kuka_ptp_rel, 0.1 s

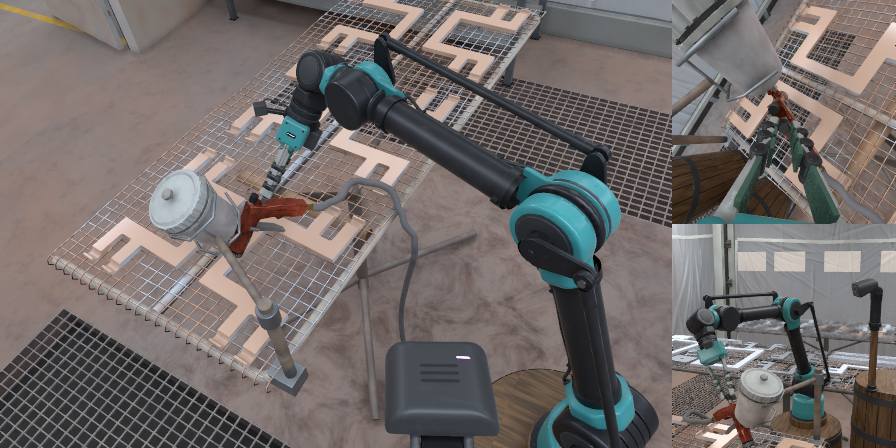R joints -73 24 88 35 83 145, 284 684 1151, -51 29 -81, 85 33 -42, 17. Camera -257 121 1915, 51 39 -76, 51 -86 -10

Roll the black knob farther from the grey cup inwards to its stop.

PTP_REL {A1 0.00, A2 0.01, A3 -0.07, A4 0.00, A5 -0.08, A6 4.40}
GRIP(13.2)
